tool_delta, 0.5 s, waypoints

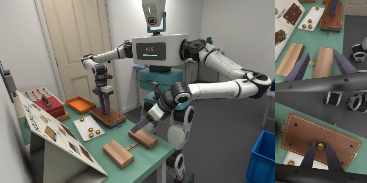R -223 415 814, 0 100 -1, 81 0 -58, 31. L -21 379 588, -62 71 35, 49 0 87, 76. Base. Camera 1281, -2 34 94, 100 7 0

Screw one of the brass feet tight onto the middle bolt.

R500500500500500404469 L500500500 B500500500
